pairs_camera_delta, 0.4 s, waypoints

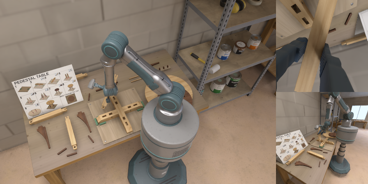R -216 -14 1675, -18 -1 98, -92 -35 -17, 33. Base. Camera 2247, 2 -62 -79

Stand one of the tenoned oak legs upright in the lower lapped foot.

position x=+2 y=+37 z=-65 rotation rx=+22.3 ry=-3.2 rz=-18.1 grip=-33 | base forward=+0 left=+0 turn_left=+0.0
